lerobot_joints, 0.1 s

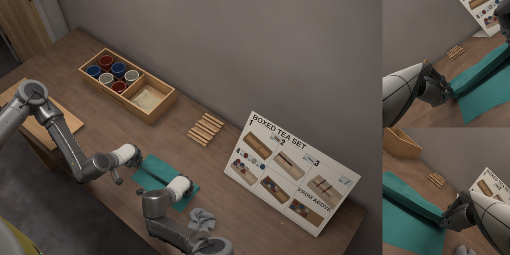R joints 80 54 -115 122 9 -67 118, 614 -146 45, 21 -4 -98, 98 8 21, 0, tips 17 44 136, 26 55 136, 6 54 136, -11 51 131. L joints 74 44 -105 125 15 -85 120, 583 78 49, 21 2 -98, -98 -6 -21, 0, tips 18 -48 133, 27 -59 136, 6 -51 134, -11 -51 132. Torso joints 697. Base. Camera 230 -558 1300, 41 38 -83, 66 -75 -2
{"right_j1.pos": 80.5, "right_j2.pos": 53.6, "right_j3.pos": -115.5, "right_j4.pos": 122.2, "right_j5.pos": 9.2, "right_j6.pos": -66.9, "right_j7.pos": 117.8, "right_grip.pos": 0, "right_thumb_x.pos": 17.4, "right_thumb_y.pos": 44.1, "right_thumb_z.pos": 135.5, "right_index_x.pos": 25.5, "right_index_y.pos": 54.7, "right_index_z.pos": 135.9, "right_middle_x.pos": 6.1, "right_middle_y.pos": 54.4, "right_middle_z.pos": 136.4, "right_ring_x.pos": -11.2, "right_ring_y.pos": 51.2, "right_ring_z.pos": 131.4, "left_j1.pos": 74.0, "left_j2.pos": 43.8, "left_j3.pos": -104.8, "left_j4.pos": 125.0, "left_j5.pos": 14.9, "left_j6.pos": -85.3, "left_j7.pos": 120.1, "left_grip.pos": 0, "left_thumb_x.pos": 18.2, "left_thumb_y.pos": -47.8, "left_thumb_z.pos": 132.9, "left_index_x.pos": 26.8, "left_index_y.pos": -58.9, "left_index_z.pos": 136.4, "left_middle_x.pos": 5.7, "left_middle_y.pos": -51.5, "left_middle_z.pos": 134.0, "left_ring_x.pos": -11.0, "left_ring_y.pos": -51.4, "left_ring_z.pos": 131.6, "t1.pos": 697.4, "forward.pos": 0.0, "left.pos": 0.0, "turn_left.pos": 0.0}

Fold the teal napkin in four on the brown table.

{"right_j1.pos": 80.2, "right_j2.pos": 53.7, "right_j3.pos": -115.5, "right_j4.pos": 122.5, "right_j5.pos": 8.6, "right_j6.pos": -67.4, "right_j7.pos": 118.0, "right_grip.pos": 0, "right_thumb_x.pos": 19.2, "right_thumb_y.pos": 63.1, "right_thumb_z.pos": 128.8, "right_index_x.pos": 22.5, "right_index_y.pos": 43.8, "right_index_z.pos": 131.9, "right_middle_x.pos": 5.8, "right_middle_y.pos": 47.9, "right_middle_z.pos": 133.1, "right_ring_x.pos": -11.2, "right_ring_y.pos": 51.9, "right_ring_z.pos": 131.5, "left_j1.pos": 73.7, "left_j2.pos": 43.6, "left_j3.pos": -104.8, "left_j4.pos": 125.0, "left_j5.pos": 14.5, "left_j6.pos": -85.7, "left_j7.pos": 120.5, "left_grip.pos": 0, "left_thumb_x.pos": 19.0, "left_thumb_y.pos": -57.8, "left_thumb_z.pos": 129.2, "left_index_x.pos": 22.9, "left_index_y.pos": -47.5, "left_index_z.pos": 132.6, "left_middle_x.pos": 6.1, "left_middle_y.pos": -50.4, "left_middle_z.pos": 133.5, "left_ring_x.pos": -11.0, "left_ring_y.pos": -52.0, "left_ring_z.pos": 131.6, "t1.pos": 697.3, "forward.pos": 0.0, "left.pos": -0.1, "turn_left.pos": 0.0}
